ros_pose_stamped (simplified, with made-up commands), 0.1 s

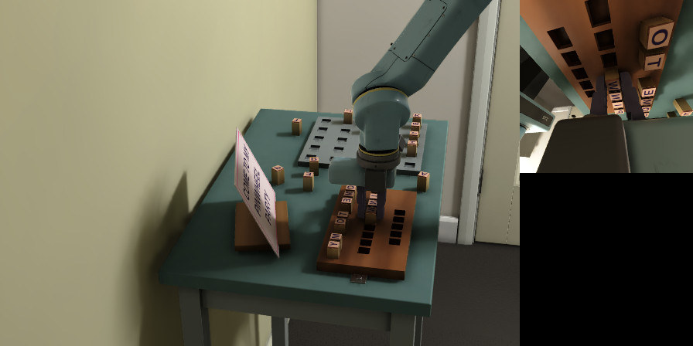R 522 193 857, -1 0 -100, 100 1 -1, 19. Camera 405 1307 1516, 24 -85 -47, -97 -25 -4
pose: {position: {x: 0.5221, y: 0.1929, z: 0.8567}, orientation: {x: -0.705, y: -0.710, z: 0.001, w: 0.005}}
gripper: {position: 0.0187}

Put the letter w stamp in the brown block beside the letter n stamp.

pose: {position: {x: 0.5218, y: 0.1926, z: 0.8570}, orientation: {x: -0.706, y: -0.708, z: 0.003, w: 0.006}}
gripper: {position: 0.0270}
